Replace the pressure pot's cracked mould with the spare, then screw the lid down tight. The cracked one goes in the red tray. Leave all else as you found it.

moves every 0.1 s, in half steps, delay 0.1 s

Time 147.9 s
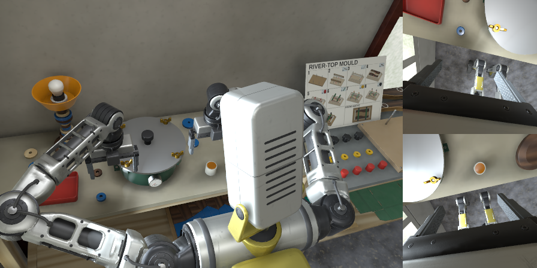C545 R525705427500600500595500531110e596664430 L456703395500600500595500531110e423659332

hold
B500500505
B500500517
B500500534
R498500499 B500500549
L499500497 B500500559
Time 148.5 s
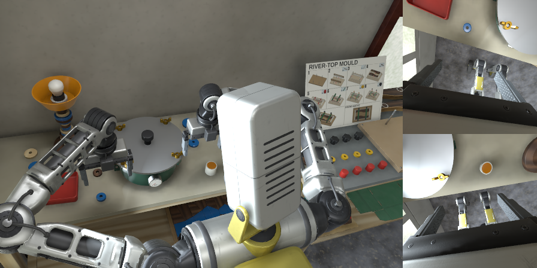C545 R518705425500600500593500538110e591664432 L451703388500600500593500538110e423659325

R498500499 L499500497 B500500565
B500500566
B500500562
B500500553
B500500541
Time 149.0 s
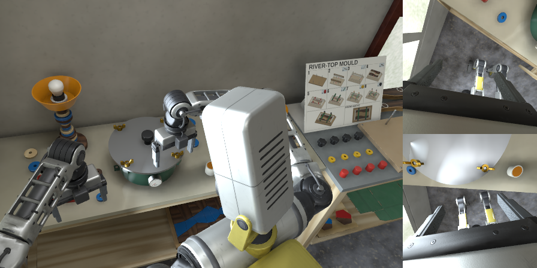C545 R496705414500600500581500559110e564664439 L440703362500600500581500559110e428659294

B500500525
R502500501 B502500510
L501500503 B511500501
R501500503 B525500499
B536500499
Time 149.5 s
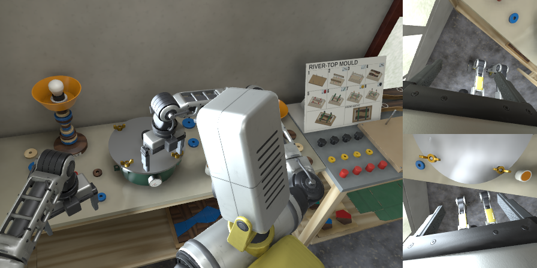C545 R489704412500600500577500564110e554664441 L436702357500600500577500564110e430659285

B538500500
B529500501
B513500499
B501500489
B497500473
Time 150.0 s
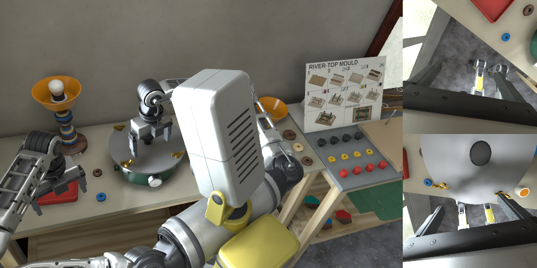C545 R479705424500600499577500564110e544664454 L426703369500600500577500564110e420659298

R502500501 L501500503 B498500457
B500500446
L501500503 B501500444
R502500501 B501500450
R500500500 B500500463
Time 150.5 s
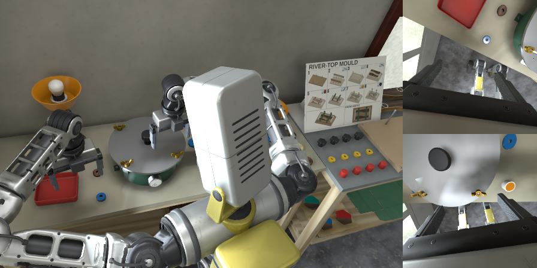C545 R496704433500600500587500549110e563664451 L434703389500600500587500549110e414659318

B500500481
L499500497
R496500498 L497500496
R498500499
hold
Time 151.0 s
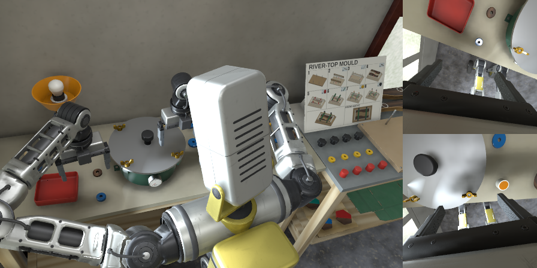C545 R500704435500600500590500544110e570664449 L436703394500600500590500544110e413659327

hold
hold
R488510539500542500460 L524512525500542500460
R474518576500584500460 L546522551500584500460
R471524591500598500460 L554526562500598500460e511486574
R471522586502600501471 L555526560500598500471e514488576
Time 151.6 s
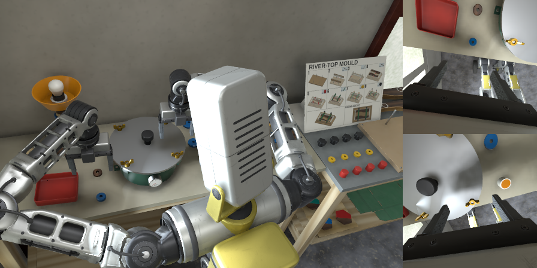C545 R498706443500600499599500514075e569664449 L441705399500600500599500514075e413658333

R471522586502600501500 L554526558500598500500e516496577
R470524588502600501500 L553526559500598500500e519502576
R469522587502598501500 L552526559500596500500e522506573
R473518578502588501500 L550522553501590498500e523510567
R483512548502552501500 L531514533501556498500e515508538
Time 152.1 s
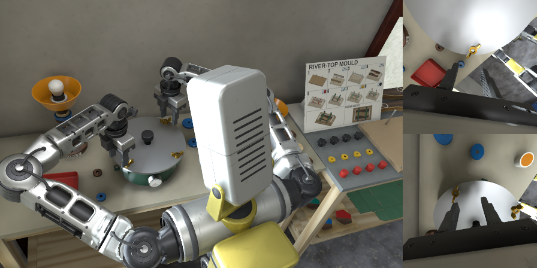C545 R490713468500600500569500427046e558666446 L456712416500600499570500428046e419657355

R495504515502518501500
hold
hold
hold
hold
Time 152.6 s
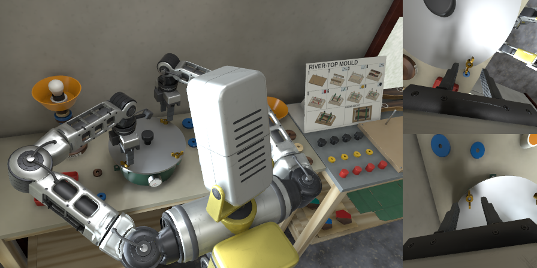C545 R488714474500600500549500413046e554668445 L460714420500600500550500414046e421658360

R498522499 L498522499
R497542501500498500500 L497542501502502501500
R497544501 L497542501
R498530499500500500460 L500530500500500500460
R500516500500500500460 L500516500500500500460
